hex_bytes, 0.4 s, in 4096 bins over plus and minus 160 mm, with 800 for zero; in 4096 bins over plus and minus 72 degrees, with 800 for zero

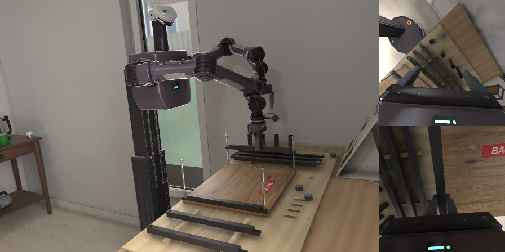R 286 441 1449, -1 100 0, -51 0 -86, 20. L 361 295 1697, 0 100 0, 97 0 24, 110. Base. Camera 564, -2 21 98, 100 9 0

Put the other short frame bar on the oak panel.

8017EEB31800800800FFF800800800800800800000800800800
